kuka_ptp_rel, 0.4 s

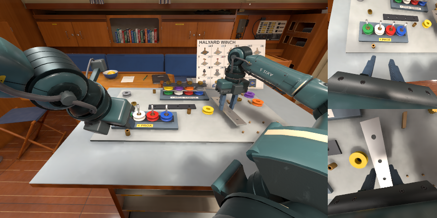R joints 102 99 -88 93 -90 106 27, 303 -583 53, -4 2 -100, -54 -84 0, 37. L joints 150 -5 -123 105 -51 23 36, 384 -155 137, 35 -47 -81, -81 -59 0, 38. Torso joints 252. Base. Head -40 33. Camera 97 -57 369, 64 -54 -55, -64 -77 0

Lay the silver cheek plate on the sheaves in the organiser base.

R: PTP_REL {A1 0.01, A2 -6.65, A3 3.04, A4 4.41, A5 3.06, A6 2.17, A7 -3.93}
R: GRIP(0.2)
